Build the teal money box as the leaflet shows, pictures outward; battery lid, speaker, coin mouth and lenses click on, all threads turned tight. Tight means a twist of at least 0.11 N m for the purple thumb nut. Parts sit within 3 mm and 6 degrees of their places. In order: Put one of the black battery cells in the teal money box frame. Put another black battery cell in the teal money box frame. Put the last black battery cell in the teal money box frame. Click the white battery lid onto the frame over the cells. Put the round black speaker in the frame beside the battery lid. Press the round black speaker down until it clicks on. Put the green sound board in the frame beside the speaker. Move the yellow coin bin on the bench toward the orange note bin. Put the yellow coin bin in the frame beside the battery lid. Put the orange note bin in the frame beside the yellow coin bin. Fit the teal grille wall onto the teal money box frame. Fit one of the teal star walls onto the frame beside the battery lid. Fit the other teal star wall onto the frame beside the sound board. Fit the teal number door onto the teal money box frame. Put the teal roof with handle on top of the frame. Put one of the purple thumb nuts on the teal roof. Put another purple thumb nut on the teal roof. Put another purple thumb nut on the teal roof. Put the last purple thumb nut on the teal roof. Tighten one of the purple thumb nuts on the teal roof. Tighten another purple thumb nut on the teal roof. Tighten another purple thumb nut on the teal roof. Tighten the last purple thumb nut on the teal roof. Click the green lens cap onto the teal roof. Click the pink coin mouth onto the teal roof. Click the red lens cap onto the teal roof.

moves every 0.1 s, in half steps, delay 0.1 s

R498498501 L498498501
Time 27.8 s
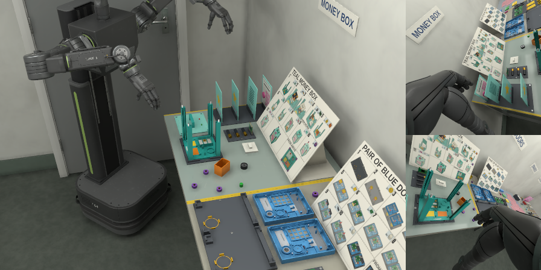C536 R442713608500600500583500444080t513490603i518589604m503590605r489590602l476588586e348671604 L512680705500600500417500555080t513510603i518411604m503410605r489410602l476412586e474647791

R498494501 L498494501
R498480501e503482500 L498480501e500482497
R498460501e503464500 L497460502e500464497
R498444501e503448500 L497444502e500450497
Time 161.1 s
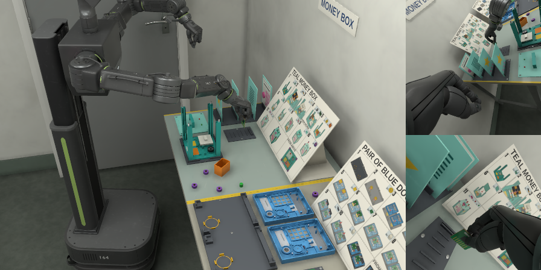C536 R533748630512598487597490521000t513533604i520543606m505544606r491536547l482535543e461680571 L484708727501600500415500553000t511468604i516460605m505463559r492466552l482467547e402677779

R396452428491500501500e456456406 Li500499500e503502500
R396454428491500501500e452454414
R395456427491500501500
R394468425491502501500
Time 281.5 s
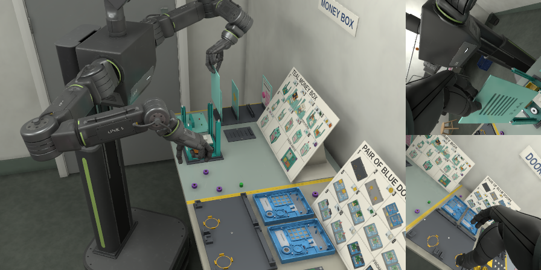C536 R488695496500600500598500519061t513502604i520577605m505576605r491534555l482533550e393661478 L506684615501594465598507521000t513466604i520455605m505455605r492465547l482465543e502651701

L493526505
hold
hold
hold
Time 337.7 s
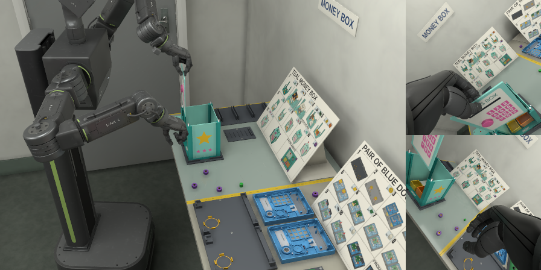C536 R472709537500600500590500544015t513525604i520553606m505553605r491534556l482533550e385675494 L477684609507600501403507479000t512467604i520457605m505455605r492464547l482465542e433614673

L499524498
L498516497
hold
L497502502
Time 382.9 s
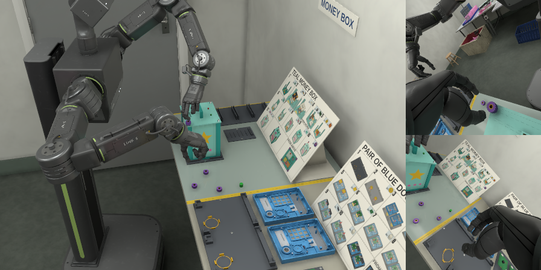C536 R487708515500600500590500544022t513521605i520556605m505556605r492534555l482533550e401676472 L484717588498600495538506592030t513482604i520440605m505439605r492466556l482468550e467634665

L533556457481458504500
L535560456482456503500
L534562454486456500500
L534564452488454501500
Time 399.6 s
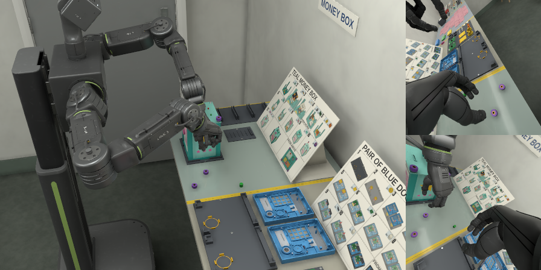C536 R499708530500600500576500565022t513521605i520556605m505556605r492534555l482533550e426675467 L490738566494599510447488584030t513482605i520439605m506440605r492466555l482467550e458664647

L484606431481468487500e507642471
L487612446485474489500e496658476
L492602467e487642485
L494584485495490496500e481618494
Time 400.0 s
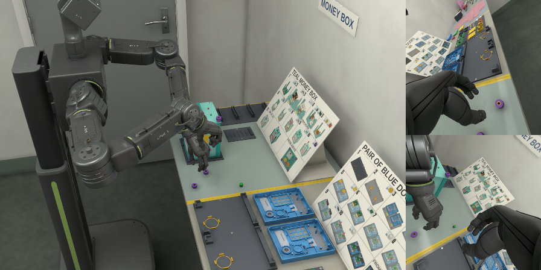C536 R499709530500600500576500565022t513521605i520556605m505556605r492534555l482533550e426675467 L488755555499600501434498575030t513482605i520439605m506440605r492466555l482467550e458687643

L498552497
L497528502
hold
hold
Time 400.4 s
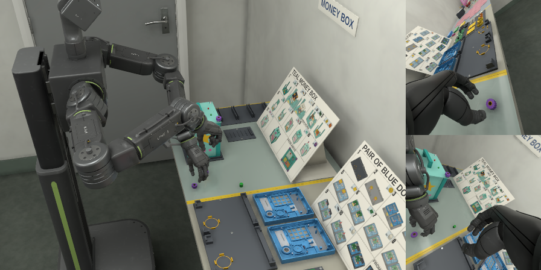C536 R499708530500600500576500565022t513521605i520556605m505556605r492534555l482533550e426675467 L488762555500600500433500574030t513482605i520439605m506440605r492466555l482467550e456696643

hold
hold
L489510495499500498500e494522495
L483522490e487542492
L482532488e483552490
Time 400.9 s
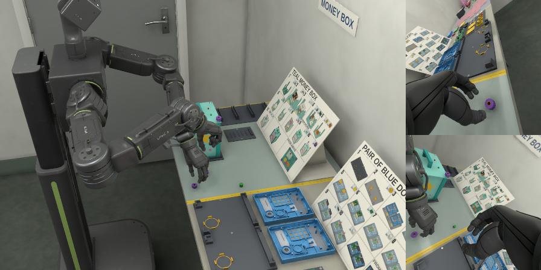C536 R499708530500600500576500565022t513521605i520556605m505556605r492534555l482533550e426675467 L487763554500600500433500574030t513482605i520439605m506440605r492466555l482467550e456699643

L487534492e483548490
L492532496e484542491
L494530499e485536493
L496520501
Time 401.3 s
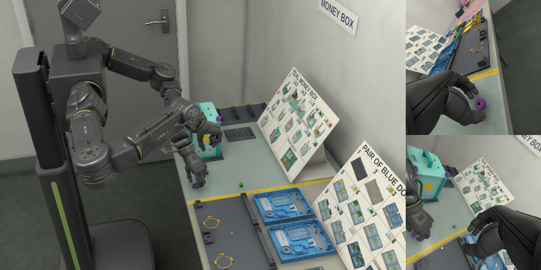C536 R499708530500600500576500565022t513521605i520556605m505556605r492534555l482533550e426675467 L486769553500600500433500574030t513482605i520439605m506440605r492466555l482467550e453706641

hold
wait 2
Lt499496500i500503500m500502501
Lt500494500i500505500m500504501
Li500505500m500505500
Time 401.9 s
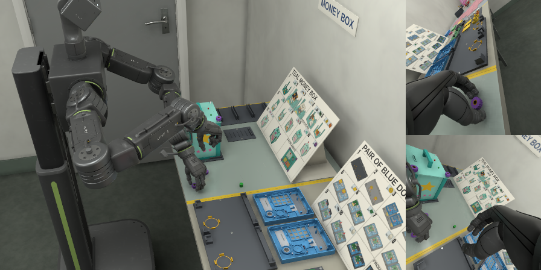C536 R499708530500600500576500565022t513521605i520556605m505556605r492534555l482533550e426675467 L486770553500600500433500574028t513481605i520440605m506440605r492466555l482467550e452707641

Lt500494500i500506500m500506500
Lt500495500i500506500m500506500
Lt500494500i500506500m500505500
Lt500498500i500506500m500501500
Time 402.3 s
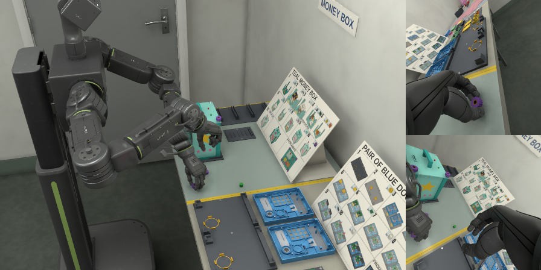C536 R499708530500600500576500565022t513521605i520556605m505556605r492534555l482533550e426675467 L486770553500600500433500574017t513476605i520447606m506447606r492466555l482467550e452707641

Lt500495499i500502500m499503499
Lt500489497i499504499m499505498r500500499l500500499
Lt501483494i499506497m499508496r500500497l501500498
Lt501484495m500507497
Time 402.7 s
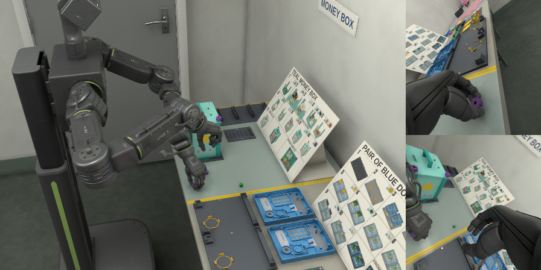C536 R499708530500600500576500565022t513521605i520556605m505556605r492534555l482533550e426675467 L486770553500600500433500574014t513475605i520449606m505447606r492466555l482467549e452707641

Lt501487496i499505498l501499498
Lt501489497r500500498l501500498
Lr500500498
Lr500500498l500500498
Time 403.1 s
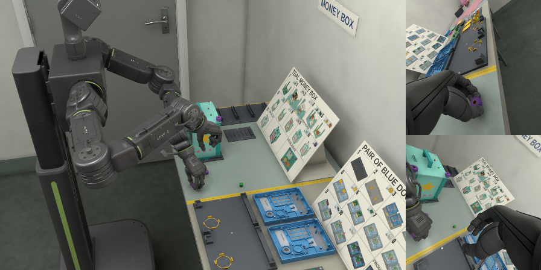C536 R499708530500600500576500565022t513521605i520556605m505556605r492534555l482533550e426675467 L486770553500600500433500574013t513474605i520449605m505447606r492466552l483467547e452707641

hold
Lr500500498l500500498
L498488501
L498470501e499504506
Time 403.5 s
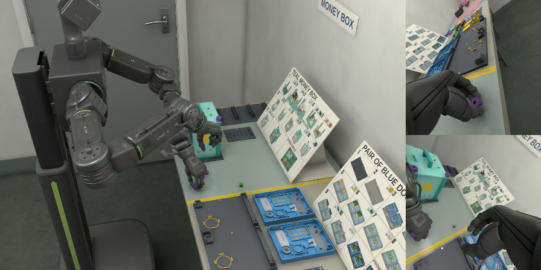C536 R499708530500600500576500565022t513521605i520556605m505556605r492534555l482533550e426675467 L486770553500600500433500574013t513474605i520449605m505447606r492466549l482467544e452707641

L498440501r500499498l500499499e497508510
L498414501e499502513
L498390501
L497376502t500487496i499506498r499499499l500499499
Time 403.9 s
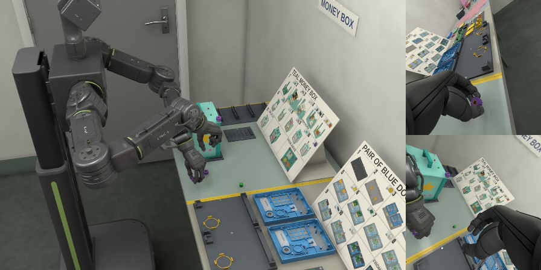C536 R499708530500600500576500565022t513521605i520556605m505556605r492534555l482533550e426675467 L486758553500600500433500574013t513474605i520449605m505447606r492465548l482466543e453707644

L498368504t500486495i499507498m500508497e526432509
L497368510t500484495e525422512
L494370523r500499499l500499500e524408524
L489378544e518404543
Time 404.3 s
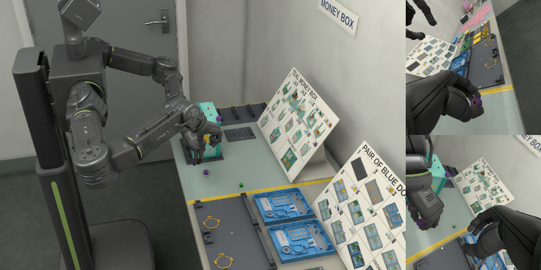C536 R499708530500600500576500565022t513521605i520556605m505556605r492534555l482533550e426675467 L486736554500600500433501574013t513474605i520449605m506447606r491465547l482465543e457695646

L485394569m499509496e509418565
L479414593e496442586
L477438611e485462604
L477460624
